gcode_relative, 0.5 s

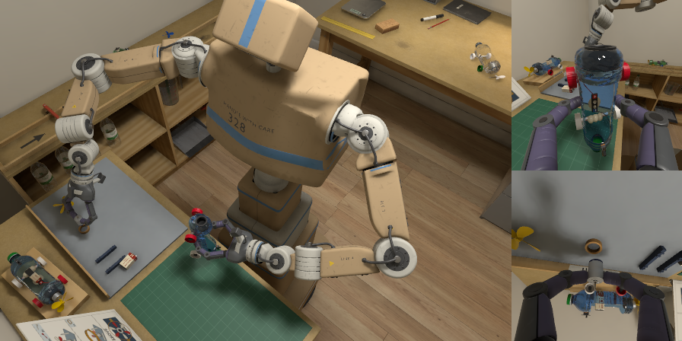R 521 -364 66, 50 2 -87, -5 100 0, 17, tips 0 -19 129, 0 15 130. L 370 5 125, 17 -96 -21, -98 -18 4, 45, tips 0 33 146, 0 -28 146. Base. Camera 710 410 1087, -50 -34 -79, -56 83 0

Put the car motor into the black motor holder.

T1 G91 G1 X-35.7 Y84.6 Z74.7 A-0.2 B1.9 C12.7 S2.0
T2 G91 G1 X0.0 Y0.0 Z0.0 A0.0 B0.0 C0.0 S30.0
